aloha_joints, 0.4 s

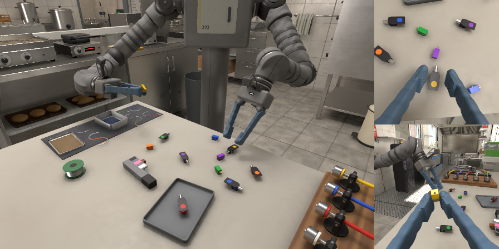R joints 18 48 -20 85 -61 78 -123, 541 -237 157, 26 97 0, 95 -26 17, 10. L joints 38 23 -38 94 72 -91 -157, 636 86 54, 41 -40 -82, -69 -73 0, 32. Camera 1241 33 415, -87 -13 -47, -15 99 -1
[0.668, 0.408, -0.656, 1.649, 1.249, -1.583, -2.746, 0.25, 0.306, 0.839, -0.350, 1.478, -1.065, 1.353, -2.149, 0.08]

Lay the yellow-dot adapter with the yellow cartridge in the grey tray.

[0.650, 0.381, -0.670, 1.576, 1.195, -1.502, -2.814, 0.00, 0.306, 0.839, -0.350, 1.478, -1.065, 1.353, -2.149, 0.00]
